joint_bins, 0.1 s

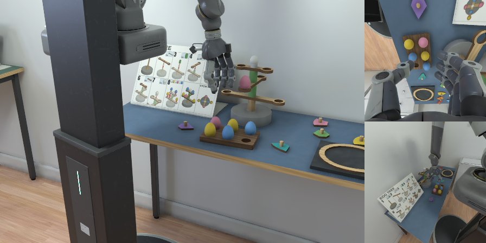R joints -7 37 -14 133 -3 10 -15, 440 -79 200, 3 -15 -99, 99 16 1, 53, tips 0 -39 176, 30 37 178, 0 37 178, -30 38 178. Torso joints 936. Base. Camera -738 -926 668, 69 61 -39, 66 -75 -1

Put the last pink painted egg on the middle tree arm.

127 132 128 130 120 117 120 91 128 128 128 128 128 128 128 128 128 128 128 128 128 128 128 128
